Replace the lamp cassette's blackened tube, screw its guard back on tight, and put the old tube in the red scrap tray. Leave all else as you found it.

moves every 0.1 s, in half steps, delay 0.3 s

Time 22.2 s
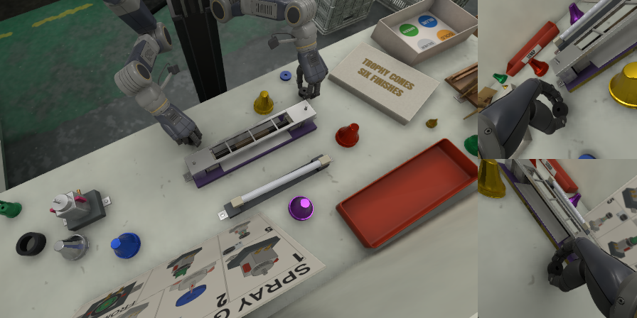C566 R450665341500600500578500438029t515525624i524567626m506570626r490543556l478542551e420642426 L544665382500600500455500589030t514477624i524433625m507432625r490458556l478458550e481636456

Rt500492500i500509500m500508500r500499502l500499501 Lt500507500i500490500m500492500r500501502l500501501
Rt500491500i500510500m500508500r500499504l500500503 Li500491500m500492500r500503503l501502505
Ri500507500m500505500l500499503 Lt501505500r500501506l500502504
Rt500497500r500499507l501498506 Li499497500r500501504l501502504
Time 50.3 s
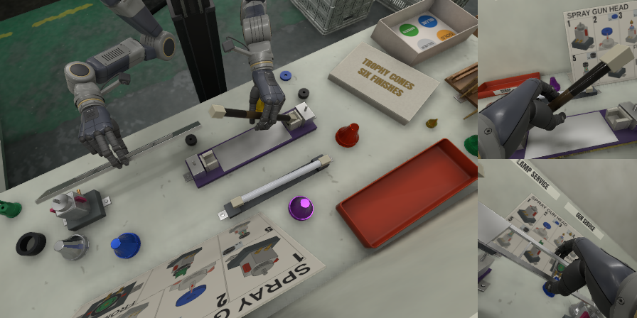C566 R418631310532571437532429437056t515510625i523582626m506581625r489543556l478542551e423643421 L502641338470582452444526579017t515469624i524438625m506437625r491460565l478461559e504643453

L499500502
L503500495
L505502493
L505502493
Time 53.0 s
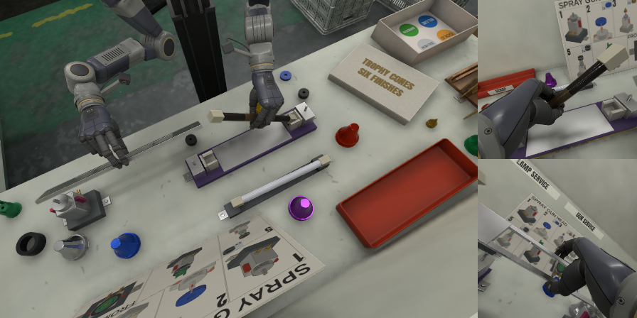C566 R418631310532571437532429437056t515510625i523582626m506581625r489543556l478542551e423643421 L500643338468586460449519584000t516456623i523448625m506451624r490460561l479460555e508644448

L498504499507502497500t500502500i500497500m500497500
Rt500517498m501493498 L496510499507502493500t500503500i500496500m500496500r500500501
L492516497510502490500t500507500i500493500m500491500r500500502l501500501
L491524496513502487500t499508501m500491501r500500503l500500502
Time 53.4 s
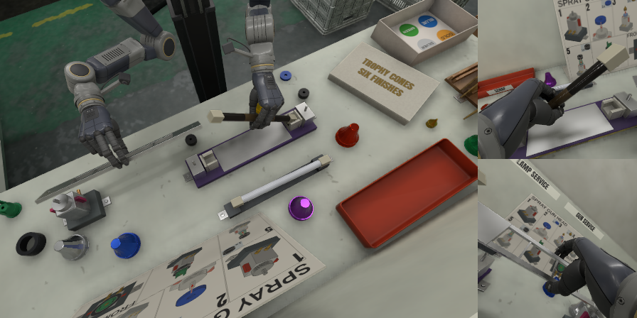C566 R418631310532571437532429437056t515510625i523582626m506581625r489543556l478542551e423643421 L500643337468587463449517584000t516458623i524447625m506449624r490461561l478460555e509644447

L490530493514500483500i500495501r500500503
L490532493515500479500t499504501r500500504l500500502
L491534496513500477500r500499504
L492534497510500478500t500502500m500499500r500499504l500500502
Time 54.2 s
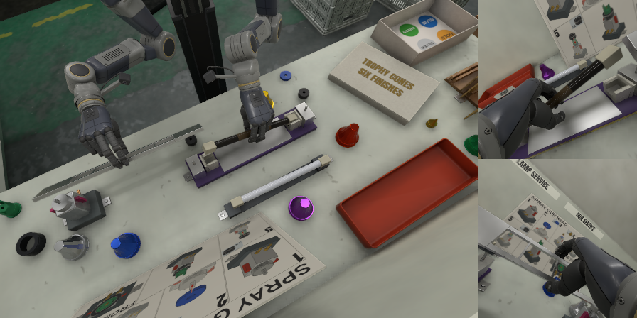C566 R418631310532571437532429437056t514511624i523581626m507581625r489543556l478542551e423643421 L498656335494598480454515588015t515468624i524438626m506438625r490460567l478460559e516645434

L499516502501500488500
L501512503500500490500
L501508503497500493500r499500499
L501506503498500496500
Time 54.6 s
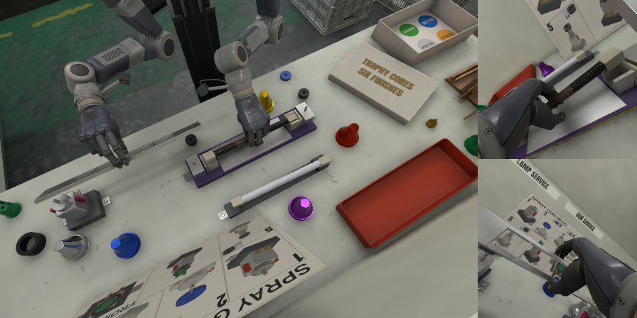C566 R418631310532571437532429437056t514511624i523581626m507581625r489543556l478542551e423643421 L498661335504598483455517588015t515468624i524438626m506438625r490459568l479461560e516645434

L501506503498500499500r499501499
Rt502517498m499493498 Lt500508500i500493500m500492500
L498504503r500501500
hold
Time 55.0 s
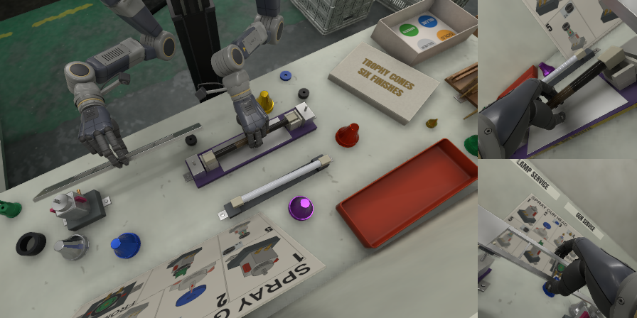C566 R418631310532571437532429437056t514511624i523581626m507581625r489543556l478542551e423642421 L498662335509598481456521588015t515468624i524438626m506438625r489459567l479461560e516645434

Lr501501500
hold
hold
hold
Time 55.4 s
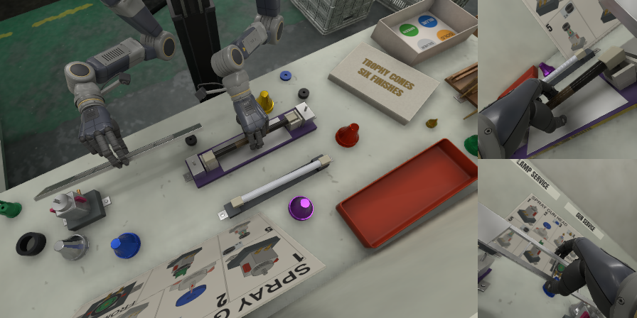C566 R418631310532571437532429437056t516510625i523582626m506581625r489543556l478542551e423643421 L498662335510598481456521587030t515476624i524431626m506431625r489459566l479461560e516645434

hold
hold
hold
L499500504496498499500
Rt499517498m500493499 L499494504489498498500
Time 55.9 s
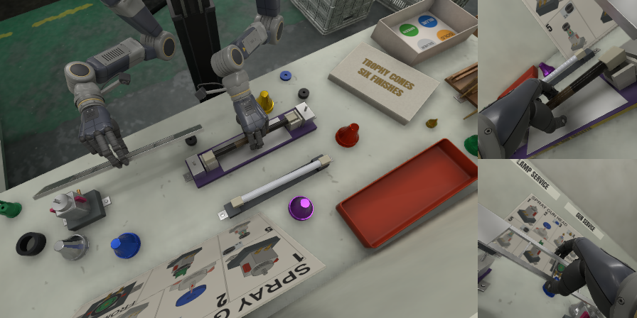C566 R418631310532571437532429437056t516510625i523582626m506581625r489543556l478542551e423643421 L498662335510598481456521587030t515476624i524431626m506430625r490460566l479461560e516645434

L500486507482498498500r500500501
L500480507478498497500
L499480509475498495500
L500480507476498493500
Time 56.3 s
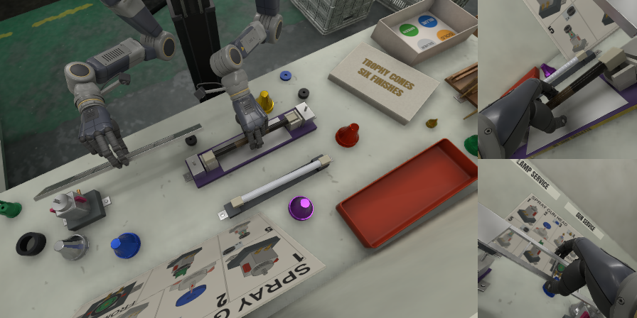C566 R418631310532571437532429437056t515510625i523582626m506581625r489543556l478542551e423643421 L498662335511597476456526586030t515476624i524431626m506430625r490460566l479461560e515645436

L501484506480498494500
L502488504485498497500
hold
hold
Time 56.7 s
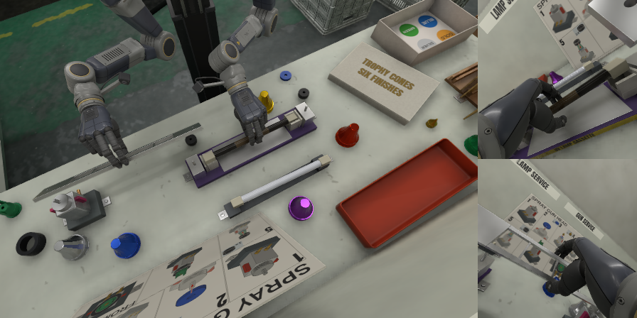C566 R418631310532571437532429437056t514511624i523582626m506581625r489543556l478542551e423643421 L498657336516590460456542579030t515476624i524431626m506430625r490460567l479461560e512644445

hold
hold
L501498503498500499500
Rt502517498 Lt500495500i500506500m500505500
L502500501
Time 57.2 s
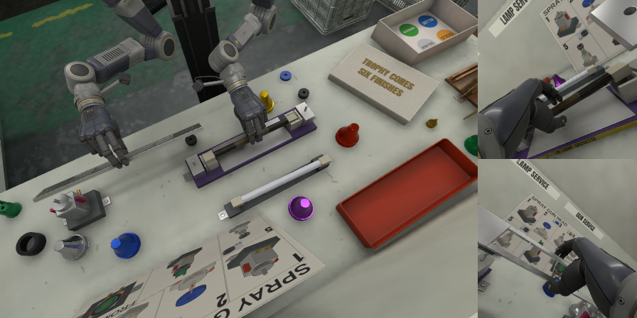C566 R418631310532571437532429437056t514511624i523582626m506581625r489543556l478542551e423643421 L498656336516588456456546577030t515476624i524431626m506430625r490460567l479461560e511644448

Lt500495500i500506500m500505500
L502500501t500496500i500507500m500505500
Lt500496500i500507500m500505500
Lt500496500i500502499m500505500
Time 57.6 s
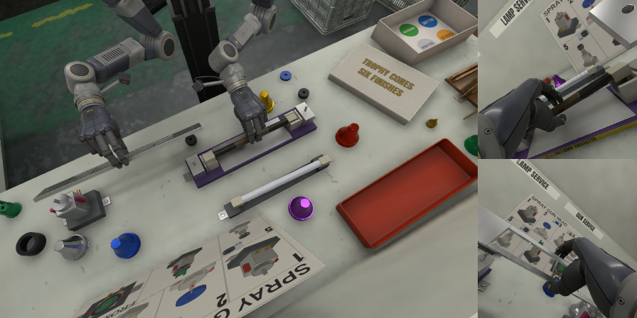C566 R418631310532571437532429437056t515511625i523582626m506581625r489543556l478542551e423643421 L498656335517588456456547577022t515472624i524436626m506434625r490460567l479461560e511644448

Lt500501500m500505500
Lt501494498i499506498m500502499r500500499
L499498502t501487496i499510498m500505497r500500497l500499498
L497496501t502478493i498512497m500507496l501500497
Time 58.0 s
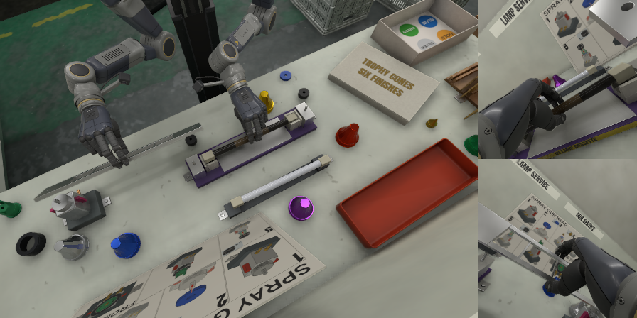C566 R418631310532571437532429437056t515511625i523582626m506581625r489543556l478542551e423643421 L498656335517588456456547577017t515471625i524439626m506439626r490460567l479461560e511644448

L493492500t502477493i498512496m500508496r500500497
L488488499r500500497l501500497
L483480496t503478493r500500497
L478472492499502502500r500500497l500500497
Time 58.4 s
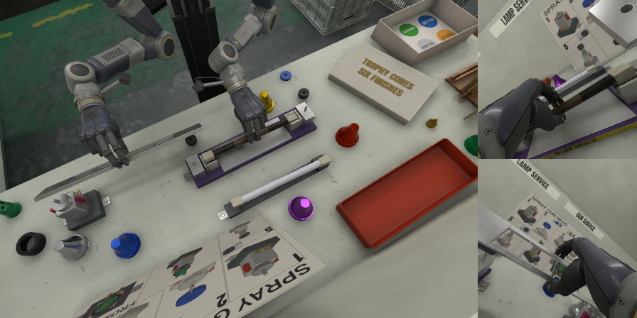C566 R418631310532571437532429437056t515511625i523582626m506581625r489543556l478542551e423643421 L498656335517588456456547577015t514471624i524441626m506440625r490460564l479461558e511644447

L477468491r500500497l500500498
Rt500517498i500495500 L477466494
L476468493r500499497l500499498
L474470492
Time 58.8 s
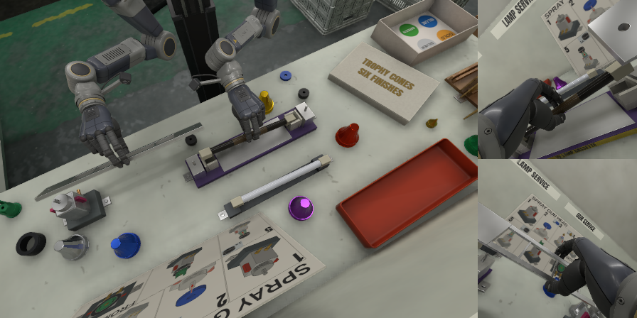C566 R418631310532571437532429437056t515511625i523582626m506581625r489543556l478542551e423643421 L497652334517588456455547576014t514470625i524442626m507441625r490460561l479461555e513645443

L474476492
L480484494t503478493m499506497r499499499l500499499
L485490497
hold
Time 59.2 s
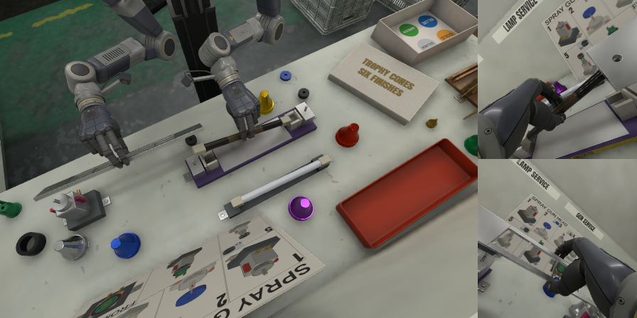C566 R418631310532571437532429437056t515511625i524582626m506581625r490543556l478542551e423643421 L493647332517588456455547576014t514471625i524441626m507441624r491460557l479460552e516645433

Lt504478492r500499499l500499499
L502498504
hold
Lt505478493r500498499
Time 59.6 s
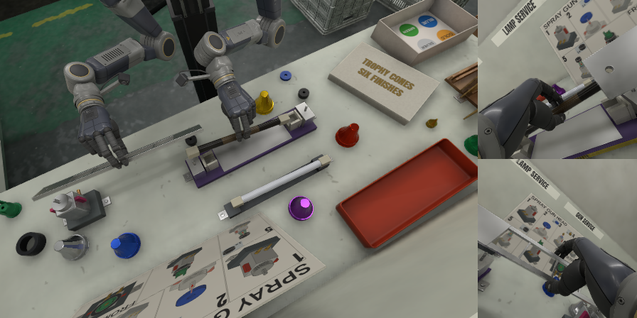C566 R418631310532571437531429437056t515511625i524582626m506581625r489543556l478542551e423642421 L490645331516588456456547577014t514470625i525442626m506440624r490459557l478459552e517644431

hold
L503494499502498497500
L510486492504498491500e513494463
L523480484506496487500
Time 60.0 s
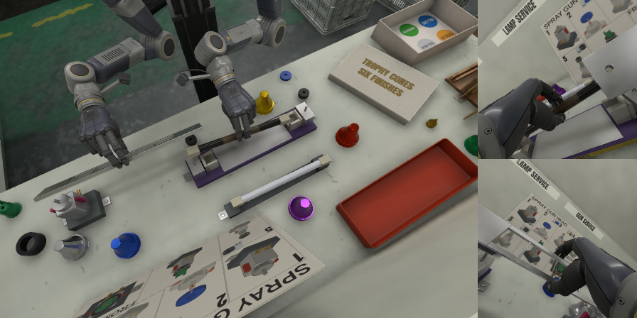C566 R418631310532571437532429437056t515511625i524582626m506581625r489543556l478542551e423643421 L491645331516588456456547577014t515470624i525441626m506440624r490457556l478458551e517644431

L540476477509494484500
L558480472509494487500
L582490469508496496500
L599496469506498502500
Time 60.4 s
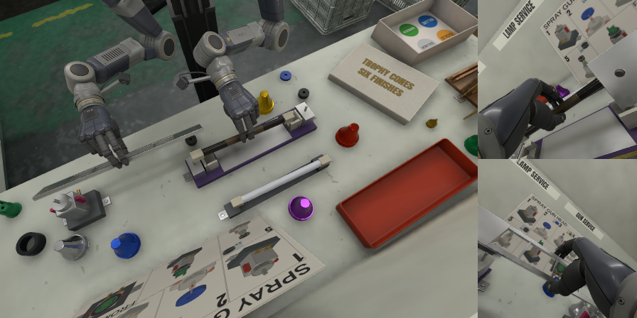C566 R418631310532571437532429437056t515511624i524582626m506581625r489543556l478542551e423642421 L494643329524588459457547577014t515470624i525441626m506440624r490457556l478458551e519643425

L604498469505500503500
L602498468505500503500
L601498465505498503500
L601498465505498503500
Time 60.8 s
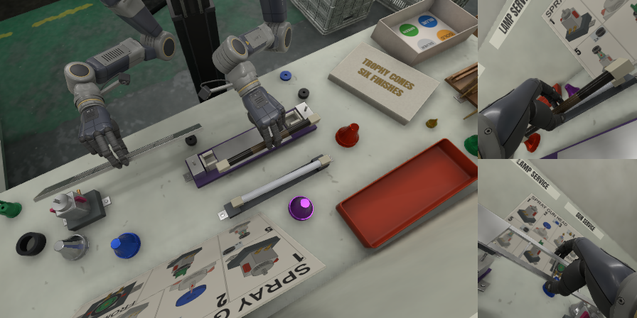C566 R418631310532571437532429437056t515511624i524582626m506581625r489543556l478542551e423642421 L513641322528590466457543579014t515470624i525441626m506440624r490457556l478458551e522642422

L600498467506500502500
L602498468506500502500
L602498468503498502500e544480472
L599498469503498502500
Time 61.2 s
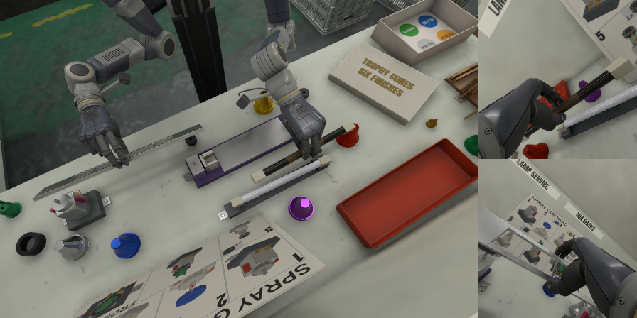C566 R418631310532571437532429437056t515511625i524582626m506581625r490543556l478542551e423642421 L538641313525592471455538581014t515470624i525441626m506440624r490457556l478458551e528640418

L599498469505498503500
L600498467505498503500
L600498467505500503500
L600498467505500503500
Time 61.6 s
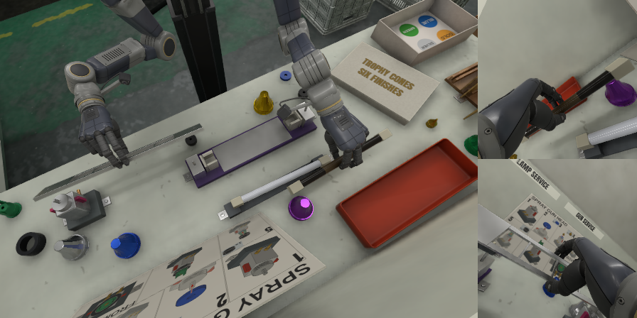C566 R418631310532571437532429437056t515511624i524582626m506581625r489543556l478542551e423642421 L557642306524594474454534582014t515470624i525441626m506440624r490457556l478458551e535637413

L600498467503498502500
L600498467504498501500
L599498469506498502500
L588510471
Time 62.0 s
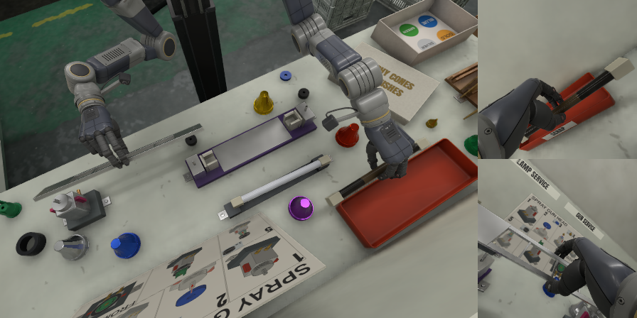C566 R418631310532571437532429437056t515511624i524582626m506581625r489543556l478542551e423642421 L582642298521596479452529583014t515470624i525441626m506440624r490457556l478458551e547627403

L569532477502500501500
L543548486502500501500
L516548494m500506498
L498536499
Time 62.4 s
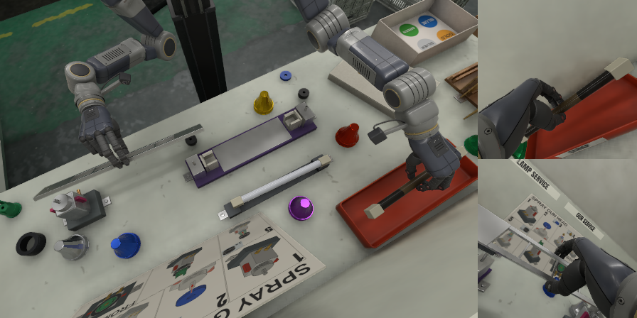C566 R418631310532571437532429437056t515511624i524582626m506581625r489543556l478542551e423642421 L600644292520596483451525583014t515470624i525441626m506440624r490457556l478458551e553618397

L493516503
hold
L498498503
hold
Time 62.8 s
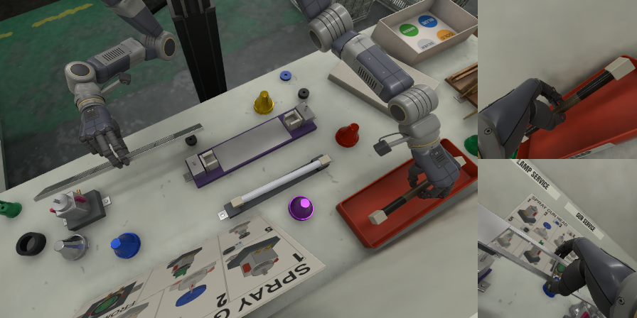C566 R418631310532571437532429437056t515511624i524582626m506581625r489543556l478542551e423642421 L604653290519597483451524584014t515470624i525441626m507440625r490457556l478458551e553615394

hold
hold
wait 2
L496496502
hold
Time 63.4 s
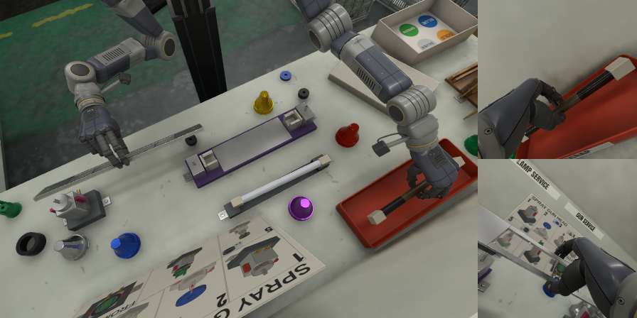C566 R418631310532571437532429437056t515511625i524582626m506581625r489543556l478542551e423642421 L604653290519597483451524584014t515470624i525441626m507440625r490457556l478458551e553615394

L496498502
hold
hold
L499514502503500495500
L499532502506500492500
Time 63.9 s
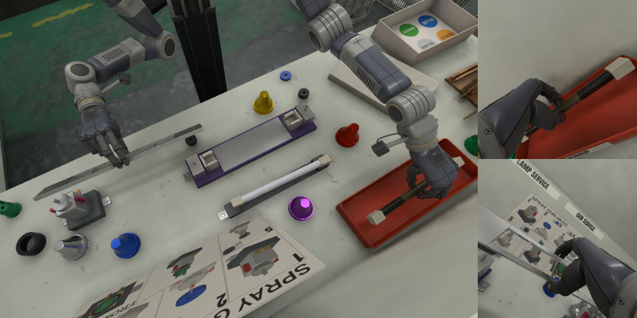C566 R418631310532571437532429437056t515511624i524582626m506581625r489543556l478542551e423642421 L604653290519597483451524584014t515470624i525441626m507440625r490457556l478458551e553616394

L499542502
L498544503
L498536503
L498524503t504483495i498509497m499505498
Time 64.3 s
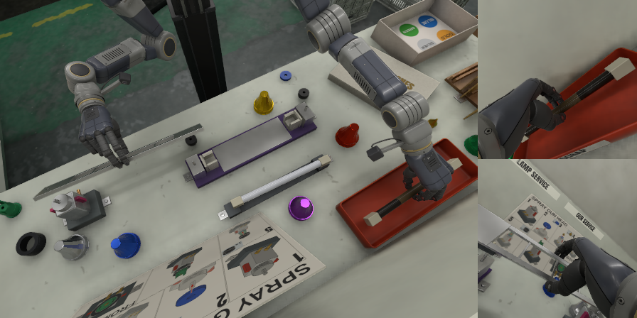C566 R418631310532571437532429437056t515511624i524582626m506581625r489543556l478542551e423642421 L604658290523596486452524584014t515470624i525441626m507440625r490457556l478458551e552615393

L501512503t501494498i499503499m500502499
L499508504t500501500i500499500m500499500
Lt500502500i500498500m500498500
L498500503t500503500i500497500m500496500
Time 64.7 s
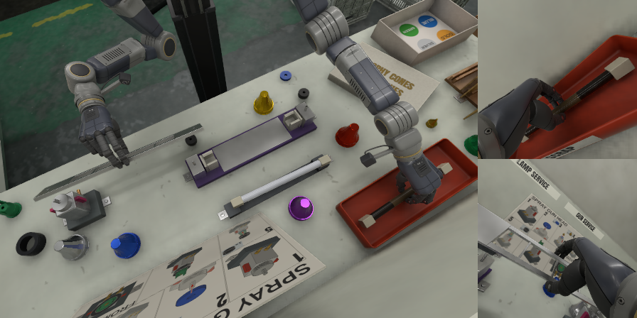C566 R418631310532571437532429437056t515511624i524582626m506581625r489543556l478542551e423642421 L604666290523596486452524584015t515470624i525441626m507440625r490457556l478458551e551616393

Lt500504500i500496500m500496500
Lt500506500i500492499m500494500r500502504l500502504
Lt500507500i499494499m500496500l500501503
Li499497499r500502507l501502506
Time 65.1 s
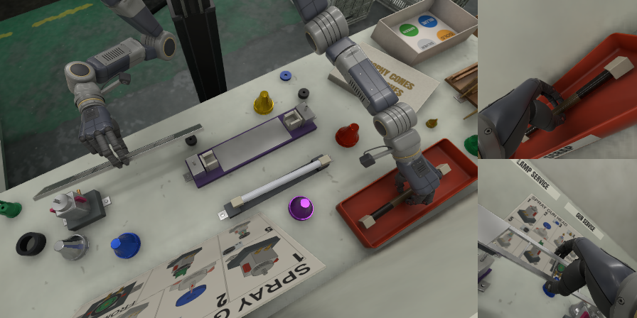C566 R418631310532571437532429437056t515511624i524582626m506581625r489543556l478542551e423642421 L604667290523596486452524584019t515471624i525437626m507437625r490457556l478458551e551616392

hold
Lt501505501r500500503l500500503
Lt501504501r500500502l500500502
Lr500500502l500500502
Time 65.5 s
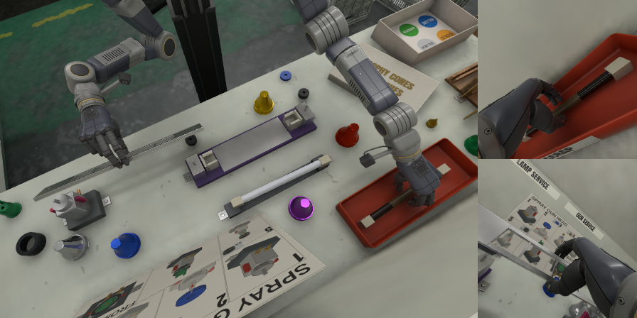C566 R418631310532571437532429437056t515511625i524582626m506581625r489543556l478542551e423642421 L604667290523596486452524584028t515475624i524432625m507432625r490459561l478460556e551616392

L499486504
L499462504t501503501r500500502e511496505
L499432502498502499500t500498500e516494509
L498410503496502499500t500496500r500501501e516494509
L477414509494502498500
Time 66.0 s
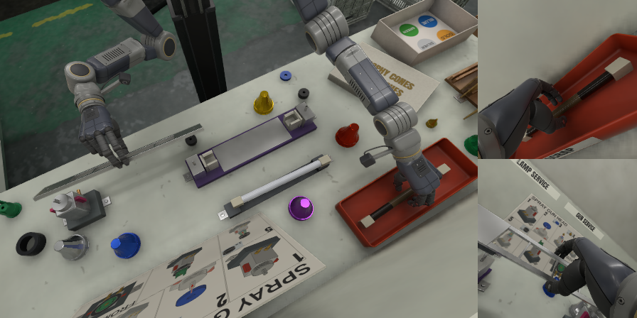C566 R418631310532571437532429437056t515511624i524582626m506581625r489543556l478542551e423642421 L604665290523596486452524584032t515479624i524432625m507432625r490459565l478461559e552616393

L451432515491504499500t500499500i500499500m500498500
L425460521490504500500
L408484524492504502500
L400498526493504500500
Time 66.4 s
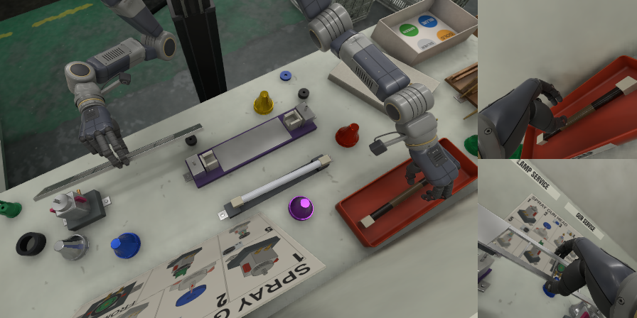C566 R418631310532571437532429437056t515511624i524582626m506581625r489543556l478542551e423642421 L602649291523596483453526584029t515476625i524432625m507432625r490460566l478461559e553617396

L397500526493504500500
L397500526493504500500
L400500526493504500500
L400500526493504500500
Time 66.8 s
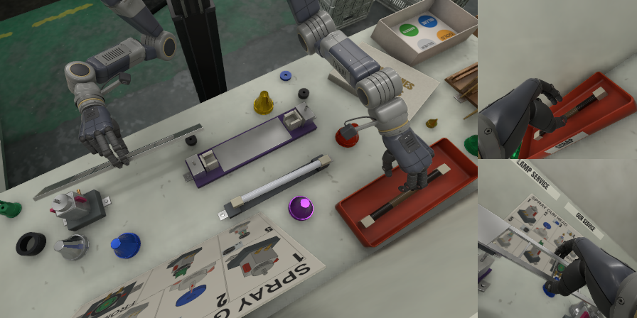C566 R418631310532571437532429437056t515511625i524582626m506581625r489543556l478542551e423642421 L584644295523594476456532584030t515476625i524431625m507430625r490460566l478461559e547627404

L400500526492506502500
L400500526492506502500e467522531
L403500525493504500500
L403500525491504499500
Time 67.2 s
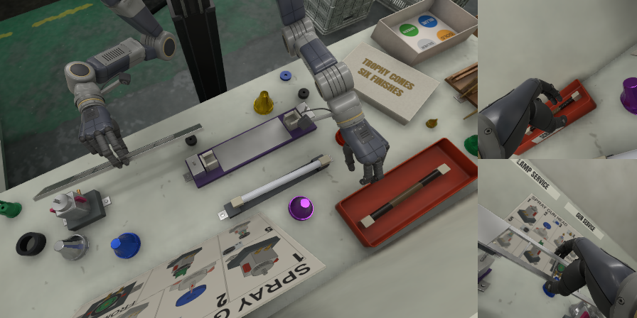C566 R418631310532571437532429437056t515511624i524582626m506581625r490543556l478542551e423642421 L562644300522593470458537583030t515476625i524431625m507430625r490460566l478461559e537635411

L401500527491504499500
L400500526493504500500
L401502524493504500500
L418520517493504500500
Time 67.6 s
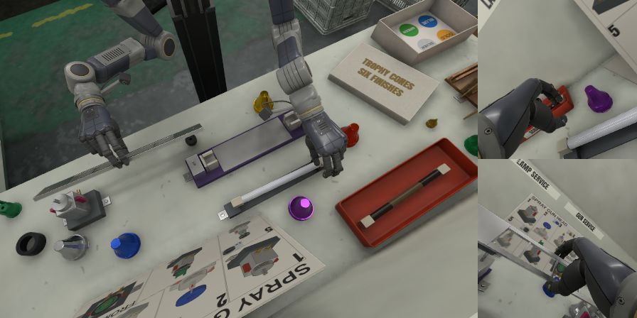C566 R418631310532571437532429437056t515511624i524582626m506581625r489543556l478542551e423642421 L538644306521590462461544581030t515476625i524431625m507430625r490460566l478461559e527641419

L442544504494502501500
L471552492
L495546487
L504530491
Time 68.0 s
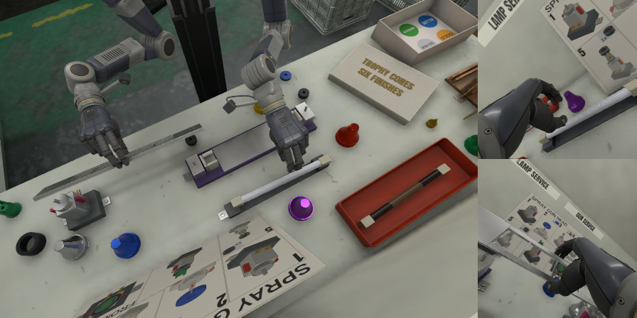C566 R418631310532571437532429437056t515511625i524582626m506581625r490543556l478542551e423642421 L518647309520588456464548580030t515476625i524431625m507430625r490460566l478461559e522643423

L504512498
hold
hold
hold
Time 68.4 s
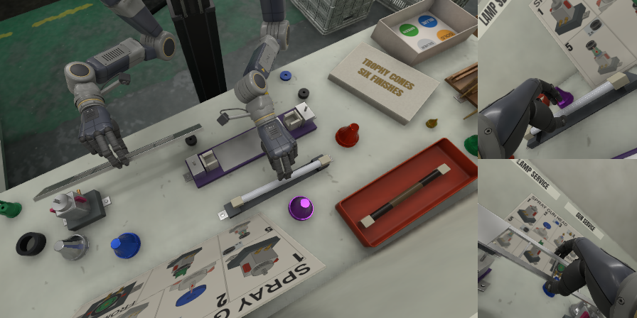C566 R418631310532571437532429437056t515511625i524582626m506581625r489543556l478542551e423642421 L516656307520588456463548580030t515476625i524431625m507430625r490460566l478461559e521643423

hold
L503500502
hold
hold
hold
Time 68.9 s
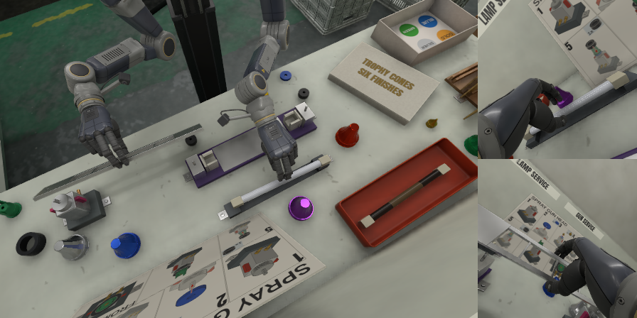C566 R418631310532571437532429437056t515511624i524582626m506581625r489543556l478542551e423642421 L516656307520588456463548580030t515476625i524431625m507430625r490460566l478461559e521643423

Rt499516498m500494499 L507510497
L511522491
L511526488
L508524488t500495500i500503500m499504500
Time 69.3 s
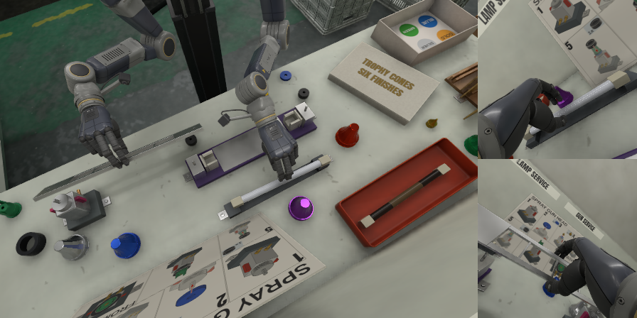C566 R418631310532571437532429437056t515511624i524582626m506581625r489543556l478542551e423642421 L517656306520588456464548580030t515476625i524431625m507430625r490460566l478461559e521643423

L505518493t500494500i500504500
L504510498i500504500m500504500
Rt502517498 L503504499t499495500i500504500m500504500
Lt499495500i500504500m500504500
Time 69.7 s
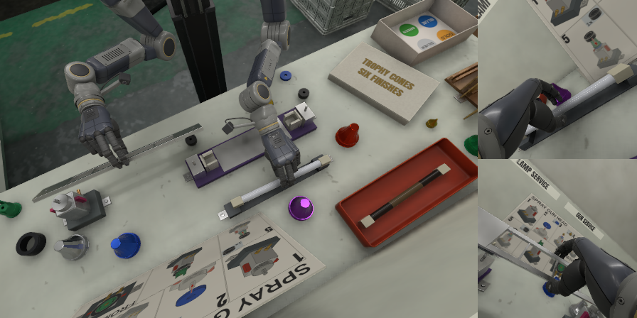C566 R418631310532571437532429437056t514511624i524581626m506582625r489543556l478542551e423642421 L519663303520588456463548580025t516473625i524433625m506433625r490460566l478461559e522643422

Lt500495500i500504500m500504500
Lt500499499i499500500m500501500
Lt501493498i499503499m500503499r500500499
L501498503t501486495i499506498m500505497r500500497l501500497
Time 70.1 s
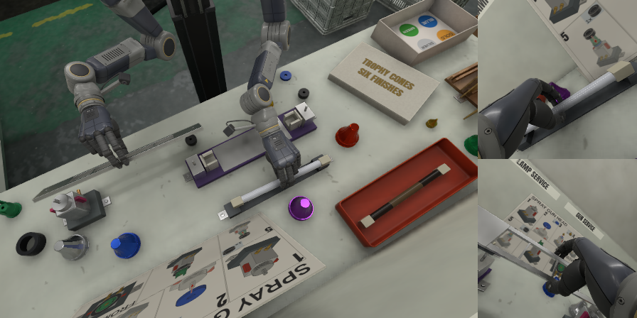C566 R418631310532571437532429437056t514511624i524582626m506582625r489543556l478542551e423642421 L519663303520588456464548580018t515469625i524436625m506436625r490460566l478461559e522643422

L501490503t502482494i499508498m500507497
L499478502r500500497
L499460502m499508497r500500497l501500498
L498444506t501484495i499508497l500500498e512496486
L492432519r500500497l500500498
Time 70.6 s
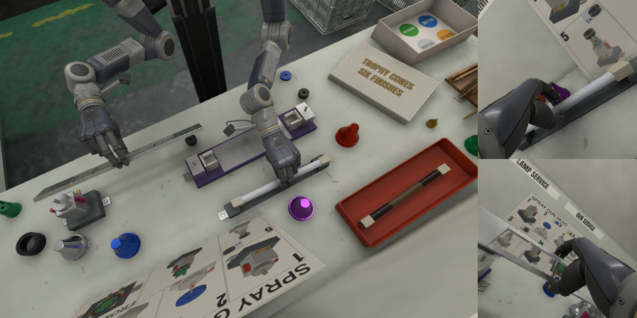C566 R418631310532571437532429437056t515511624i524582626m506582625r489543556l478542551e423642421 L519663303520588456463548580015t515467624i524437625m507437625r490460564l479461557e522643422

L481430535r500500497l500500498
L464454560500498500500
L453484582r500499498l500499498
L448498590500496500500
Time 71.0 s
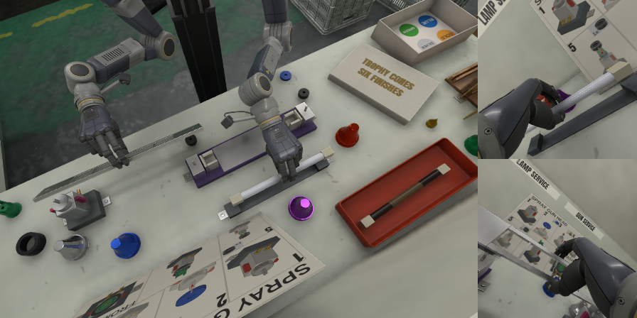C566 R418631310532571437532429437056t515511624i524582626m506582625r489543556l478542551e423643421 L518652304520588456463548579015t515467624i523437625m506437625r490460561l479460555e523642420

L448498590
L450500587500498500500r499499499l500499499
L454504578500498500500
L468514553500498500500
